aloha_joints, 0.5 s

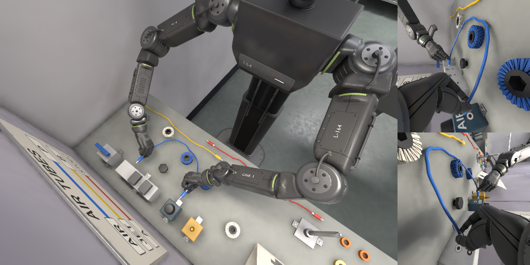R joints 33 55 -64 79 120 -24 -126, 538 -269 62, 64 1 -76, -1 100 0, 0, tips 13 30 104, 13 49 105, 6 37 56, -8 35 50, -18 35 45. L joints 70 19 -124 84 -20 -26 53, 532 -17 62, 69 1 -72, -2 100 0, 0, tips 12 -29 106, 13 -46 106, 5 -37 57, -8 -35 50, -18 -34 46. Torso joints 929. Base. Camera 606 113 851, -35 -29 -89, -62 78 -1
[1.227, 0.326, -2.161, 1.470, -0.348, -0.453, 0.916, 0.00, 0.012, -0.029, 0.106, 0.013, -0.046, 0.106, 0.005, -0.037, 0.057, -0.008, -0.035, 0.050, -0.018, -0.034, 0.046, 0.583, 0.951, -1.114, 1.385, 2.096, -0.427, -2.200, 0.00, 0.013, 0.030, 0.104, 0.013, 0.049, 0.105, 0.006, 0.037, 0.056, -0.008, 0.035, 0.050, -0.018, 0.035, 0.045, 0.929, 0.000, 0.000, 0.000]

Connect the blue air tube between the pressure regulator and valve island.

[1.180, 0.293, -2.132, 1.357, -0.363, -0.390, 0.938, 0.00, 0.013, -0.041, 0.103, 0.014, -0.039, 0.104, 0.005, -0.037, 0.056, -0.008, -0.035, 0.050, -0.017, -0.034, 0.045, 0.639, 0.884, -1.157, 1.261, 2.117, -0.486, -2.195, 0.00, 0.013, 0.033, 0.103, 0.014, 0.045, 0.104, 0.006, 0.037, 0.056, -0.008, 0.035, 0.050, -0.017, 0.034, 0.045, 0.929, 0.000, 0.000, 0.000]
